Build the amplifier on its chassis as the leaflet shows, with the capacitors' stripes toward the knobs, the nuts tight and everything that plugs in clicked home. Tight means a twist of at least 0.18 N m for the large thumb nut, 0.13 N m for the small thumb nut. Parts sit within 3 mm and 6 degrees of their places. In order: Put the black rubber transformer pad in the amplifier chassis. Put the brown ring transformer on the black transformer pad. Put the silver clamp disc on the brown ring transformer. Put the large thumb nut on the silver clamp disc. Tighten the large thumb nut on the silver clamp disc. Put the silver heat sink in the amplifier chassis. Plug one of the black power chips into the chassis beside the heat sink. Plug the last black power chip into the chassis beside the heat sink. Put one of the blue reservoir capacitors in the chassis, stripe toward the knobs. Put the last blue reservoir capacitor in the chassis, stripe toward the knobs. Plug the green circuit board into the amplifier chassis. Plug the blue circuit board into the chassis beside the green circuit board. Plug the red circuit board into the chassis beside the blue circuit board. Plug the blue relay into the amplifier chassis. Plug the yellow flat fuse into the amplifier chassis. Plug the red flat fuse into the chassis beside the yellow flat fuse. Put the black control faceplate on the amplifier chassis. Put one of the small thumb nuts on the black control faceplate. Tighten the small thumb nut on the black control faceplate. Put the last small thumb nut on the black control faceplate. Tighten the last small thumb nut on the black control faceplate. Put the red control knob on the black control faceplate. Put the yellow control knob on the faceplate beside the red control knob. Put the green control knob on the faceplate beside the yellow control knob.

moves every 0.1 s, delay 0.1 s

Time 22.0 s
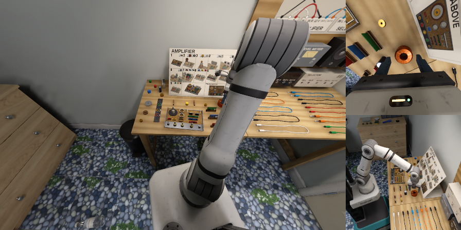C550 R582628387500600500544500590070e547525312 E486550

R500500500
hold
hold
hold
R500505500
R501510500
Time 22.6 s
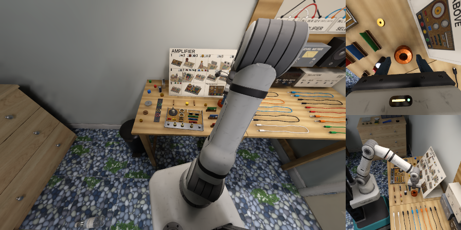C550 R582628387500600500545500590070e547525312 E486550

R501515500
R500517500500500500492
R500515500
R500510500
hold
